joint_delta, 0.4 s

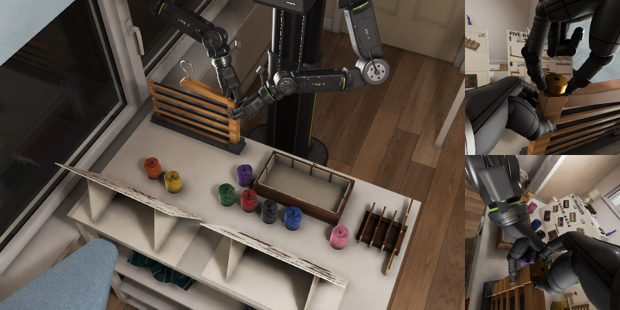R joints 86 37 -112 123 43 -45 54, 415 -17 273, 0 0 -100, 62 79 0, 21, tips 9 23 104, 20 53 105, 8 60 106, -8 34 50, -18 33 45. L joints 15 35 -56 114 12 -35 87, 419 -17 209, 0 -77 -64, -100 0 0, 21, tips 12 -21 104, 19 -55 106, 4 -55 105, -9 -36 47, -19 -35 42. Torso joints 939. Base. Camera 1435 550 1463, -53 -30 -79, -46 89 -4

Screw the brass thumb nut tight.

R445477549534402310723484t508522492i498490497m497482493r500501498l500501499 L499502500502501498500486t505457476i497527487m500521489r500500500l500500500 B500500500
